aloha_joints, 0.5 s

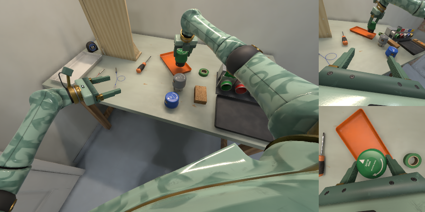R joints 79 31 -54 46 79 -94 57, 699 -392 116, 31 -12 -94, -34 -94 0, 73. L joints 43 28 -37 95 108 -55 145, 554 27 158, 28 -92 -26, -95 -30 2, 90. Torso joints 296. Camera 150 -27 519, 52 -21 -83, -37 -93 0
[0.757, 0.488, -0.653, 1.656, 1.891, -0.963, 2.527, 0.82, 1.386, 0.546, -0.938, 0.811, 1.381, -1.648, 0.995, 0.66, 0.296]

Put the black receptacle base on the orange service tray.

[0.757, 0.489, -0.652, 1.656, 1.892, -0.963, 2.526, 0.82, 1.354, 0.541, -0.945, 0.803, 1.348, -1.588, 0.974, 0.57, 0.296]
